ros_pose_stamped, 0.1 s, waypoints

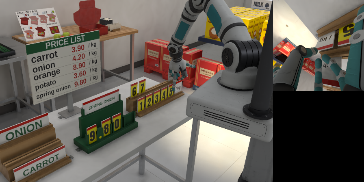R 518 -475 129, 4 -44 -90, 99 -12 10, 18, tips 0 -17 147, 112 -36 130, 10 14 147, -10 14 147, -109 -35 133. Base. Camera -180 1033 809, 50 -75 -43, -82 -57 2
pose: {position: {x: 0.5177, y: -0.4746, z: 0.1290}, orientation: {x: 0.736, y: 0.637, z: -0.134, w: 0.185}}
gripper: {position: 0.0180}
thumb: {thumb_x: 0.0000, thumb_y: -0.0167, thumb_z: 0.1471}
index: {index_x: 0.1118, index_y: -0.0363, index_z: 0.1301}
middle: {middle_x: 0.0100, middle_y: 0.0136, middle_z: 0.1466}
ring: {ring_x: -0.0103, ring_y: 0.0141, ring_z: 0.1468}
little: {little_x: -0.1087, little_y: -0.0350, little_z: 0.1330}
base: {forward: 0.0000, left: 0.0000, turn_left: 0.000}

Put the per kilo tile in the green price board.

pose: {position: {x: 0.5205, y: -0.4752, z: 0.1230}, orientation: {x: 0.735, y: 0.638, z: -0.137, w: 0.185}}
gripper: {position: 0.0184}
thumb: {thumb_x: 0.0000, thumb_y: -0.0168, thumb_z: 0.1471}
index: {index_x: 0.1132, index_y: -0.0366, index_z: 0.1287}
middle: {middle_x: 0.0110, middle_y: 0.0144, middle_z: 0.1471}
ring: {ring_x: -0.0107, ring_y: 0.0141, ring_z: 0.1469}
little: {little_x: -0.1125, little_y: -0.0362, little_z: 0.1292}
base: {forward: -0.0003, left: -0.0005, turn_left: 0.000}
